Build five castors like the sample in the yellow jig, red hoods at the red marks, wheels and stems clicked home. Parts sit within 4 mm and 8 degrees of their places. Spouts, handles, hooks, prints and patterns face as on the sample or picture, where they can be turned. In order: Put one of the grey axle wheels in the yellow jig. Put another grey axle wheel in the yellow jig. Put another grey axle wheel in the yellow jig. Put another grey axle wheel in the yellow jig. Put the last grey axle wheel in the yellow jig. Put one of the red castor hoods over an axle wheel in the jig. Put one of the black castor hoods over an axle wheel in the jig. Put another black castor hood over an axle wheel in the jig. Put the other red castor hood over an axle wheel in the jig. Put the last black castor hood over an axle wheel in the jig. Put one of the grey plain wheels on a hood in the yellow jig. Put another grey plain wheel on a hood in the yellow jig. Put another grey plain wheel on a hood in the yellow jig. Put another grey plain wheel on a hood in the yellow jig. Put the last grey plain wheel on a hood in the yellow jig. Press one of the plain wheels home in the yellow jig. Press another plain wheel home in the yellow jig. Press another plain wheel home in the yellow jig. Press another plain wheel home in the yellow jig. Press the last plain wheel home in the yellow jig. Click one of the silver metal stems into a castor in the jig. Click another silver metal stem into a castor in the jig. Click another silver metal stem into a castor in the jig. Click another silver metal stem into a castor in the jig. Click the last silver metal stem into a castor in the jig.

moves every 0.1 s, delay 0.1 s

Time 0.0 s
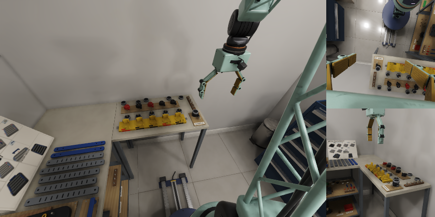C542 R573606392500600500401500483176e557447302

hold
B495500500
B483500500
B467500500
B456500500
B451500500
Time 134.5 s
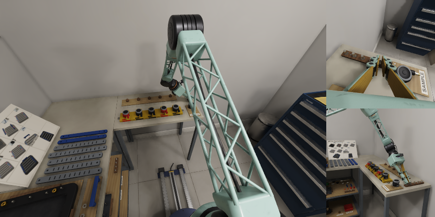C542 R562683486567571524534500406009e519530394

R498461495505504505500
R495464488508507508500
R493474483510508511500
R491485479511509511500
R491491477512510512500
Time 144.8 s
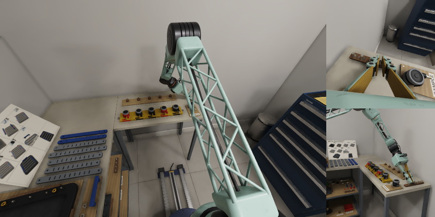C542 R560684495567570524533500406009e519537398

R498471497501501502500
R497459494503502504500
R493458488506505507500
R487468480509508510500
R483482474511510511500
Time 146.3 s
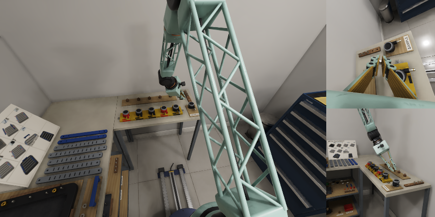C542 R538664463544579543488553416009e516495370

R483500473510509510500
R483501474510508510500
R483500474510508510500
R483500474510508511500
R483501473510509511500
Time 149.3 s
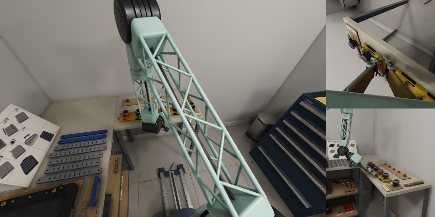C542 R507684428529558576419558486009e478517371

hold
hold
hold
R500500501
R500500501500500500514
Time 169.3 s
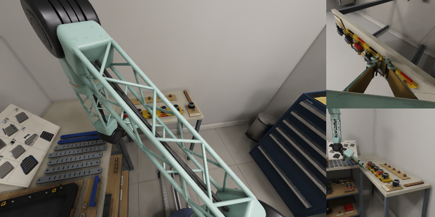C542 R457683413529557577420559487009e442515339

R499502509
hold
hold
hold
R500500502
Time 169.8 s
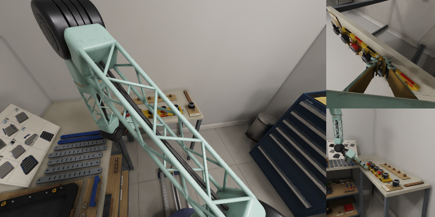C542 R456684417528558576419558486009e443517343

R499500505
R498500508
R498500509
R499500509
R499500509
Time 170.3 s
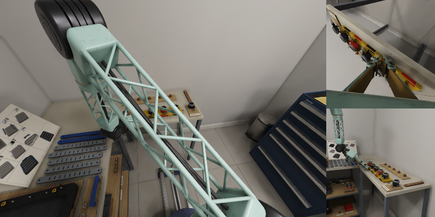C542 R455684420529558576420558486009e444518344

R499500506501499501500
hold
hold
hold
R500500500
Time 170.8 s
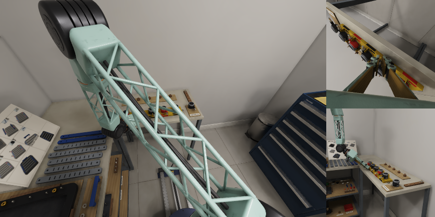C542 R455684421528558577419557486009e444518345

hold
hold
hold
R500500500500500500514
hold
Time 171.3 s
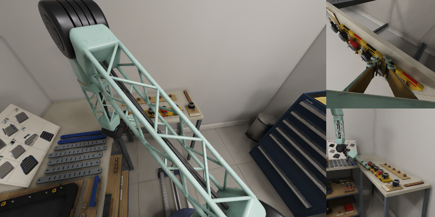C542 R455684421528558577419557486011e444518345

hold
hold
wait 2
R497495494
R494487488
R493475485499500499500
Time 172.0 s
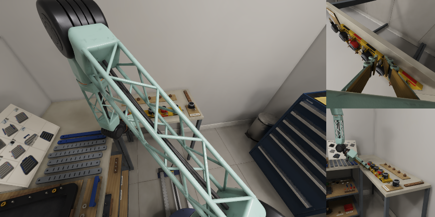C542 R454682419527558577419557486023e444516343

R496466488498500498500
R504461500495498496500
R514464513493496494500
R526477527490494492500
R532490535489492490500
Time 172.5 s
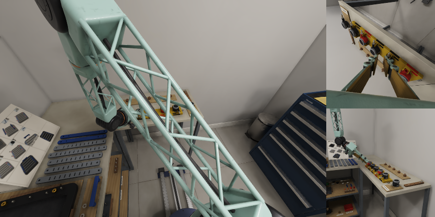C542 R457666419528561574424561478023e452501337

R536498539488491489500
R537500539488491489500
R536499538488491489500
R536500539488491489500
R536499538488491489500
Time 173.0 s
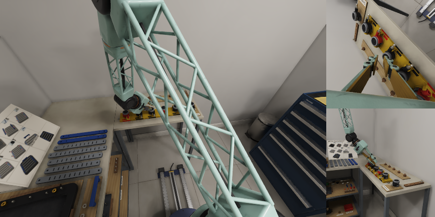C542 R477665441531572562445567450023e477495352

R536500538488490489500
R535499538488490489500
R535500537489491489500
R535500536489491489500
R535500536489491489500
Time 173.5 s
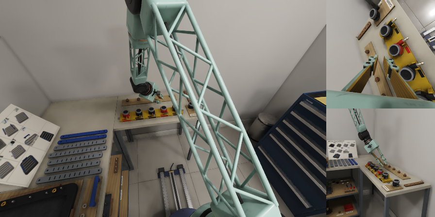C542 R496665461536578550467561428023e492497363

R535499537489491489500
R534499537490491488500
R534500537490490488500
R535501538489490488500
R536500539489490488500
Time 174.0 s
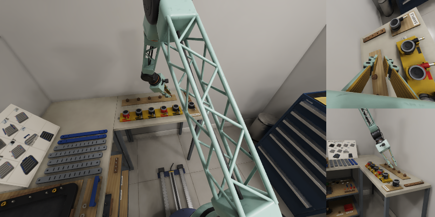C542 R514665480545580539491548413023e502506375

R536500539489490488500
R537500538489490488500
R537499539490490488500
R536500539490490487500
R536500538490490487500
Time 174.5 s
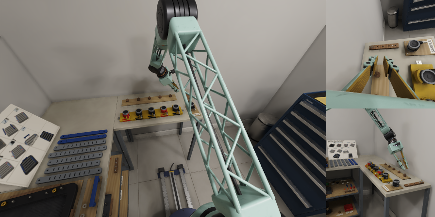C542 R531665498553579530512528405023e509518385

R537500539490490487500
R537500539490490487500
R535503539492491488500
R532508536494492490500
R525519527497494492500
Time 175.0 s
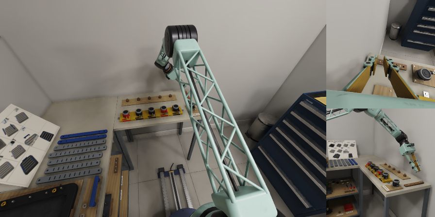C542 R549665517563574523529504404023e516539398

R515532516499496494500
R505537507
R502533502
R500524500
R499517500
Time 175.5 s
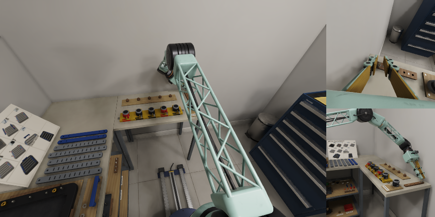C542 R556681523567571523533499406023e518558405

R499509500
R499504500
hold
hold
R500499500500500500477
hold
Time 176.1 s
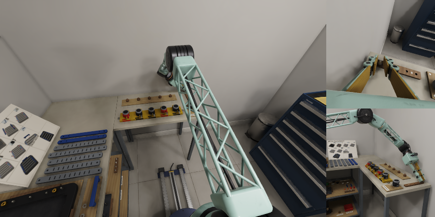C542 R555684524567571524534500406023e518561406

R500500500
hold
hold
hold
hold
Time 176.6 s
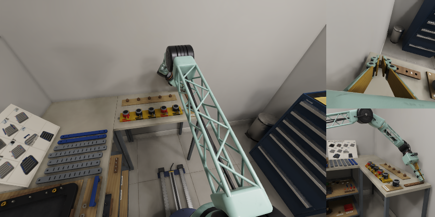C542 R555684524567571524534500406009e518560406

R500494500
R500484500
R498468498501501501500
R494456494501501502500
R484457485503503504500
R473468474505505506500
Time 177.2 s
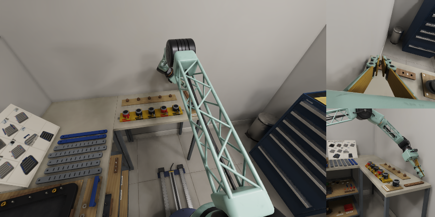C542 R554673522566571525534502406009e518551403

R464484466508507508500
R460494461509509509500
R459499460509510511500
R459501459509510512500
R459500459510510513500
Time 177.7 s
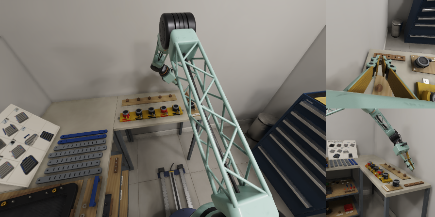C542 R537664506559574531522522405009e510527391

R458501459510510513500
R458501459510510512500
R458501460509510512500
R458501460509509512500
R459501460510509512500
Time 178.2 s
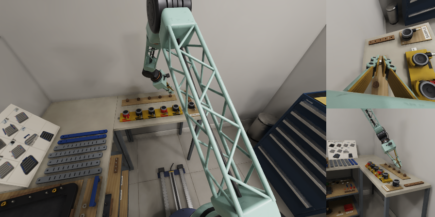C542 R513664483548578540498546411009e499508375

R459501459510509512500
R458500460510509512500
R458501460510509511500
R458501460510510511500
R458501460510509511500
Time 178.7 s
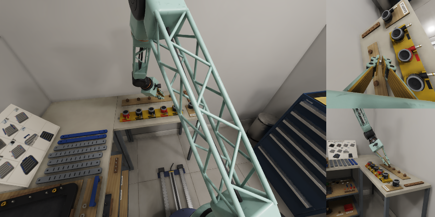C542 R493664464539578549477560423009e490500364

R458500460510509511500
R459501460511509512500
R459502460511509511500
R458501460511509511500
R458500460510509511500
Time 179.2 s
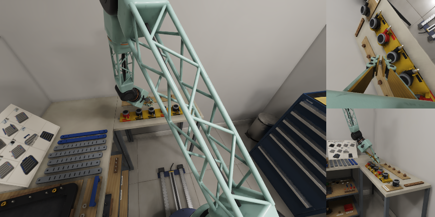C542 R470664441532573560451567444009e471495348

R459500460511509511500
R459501461511508511500
R458501460511508510500
R458500461511509510500
R459503461511509510500
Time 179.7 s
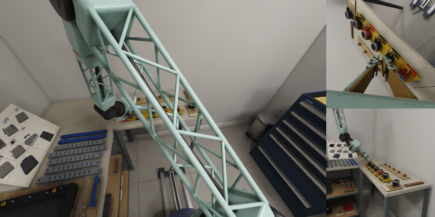C542 R450664422528566569433565465009e456497336

R461508463510508509500
R469521473508506508500
R479536485506504506500
R488543499503502503500
R494540508501500502500
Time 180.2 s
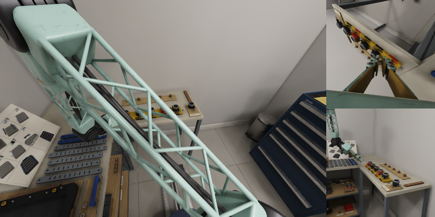C542 R432674406529558576420558486009e433514325

R498527514
R499514516
R499503511
hold
hold
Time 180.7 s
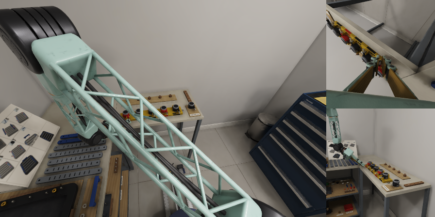C542 R431684412528558576419557486009e431520330

R500500500
hold
R499500502
R499500504
R499500507
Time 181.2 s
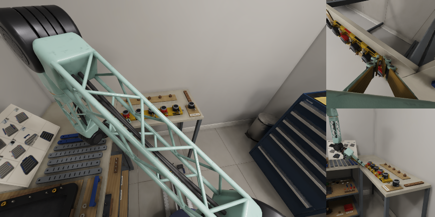C542 R430684412528558576419557486009e432520331

R499500509
R498500509
R498500509
R499500506
hold
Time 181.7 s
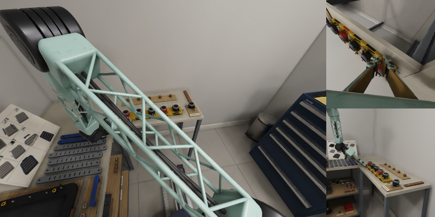C542 R430684417528558576419557486009e433521333

R499500502
hold
R500500500
hold
hold
hold
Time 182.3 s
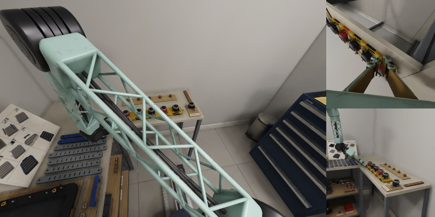C542 R430684417528558576419557486009e433521333

hold
R500500501500500500514
hold
hold
hold
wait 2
